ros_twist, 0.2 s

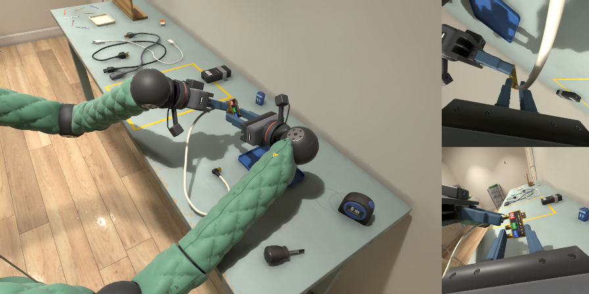R 918 36 123, -30 93 -19, 95 29 -10, 37. L 879 59 149, 87 9 -49, -30 88 -36, 17. Camera 603 -549 631, 31 66 -69, 92 -39 4

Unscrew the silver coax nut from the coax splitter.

right_twist: {linear: {x: 0.000, y: -0.001, z: 0.000}, angular: {x: 0.00, y: 0.00, z: 0.00}}
right_gripper: {position: 0.000}
left_twist: {linear: {x: -0.001, y: -0.011, z: 0.001}, angular: {x: 2.05, y: 0.61, z: -0.20}}
left_gripper: {position: 0.017}
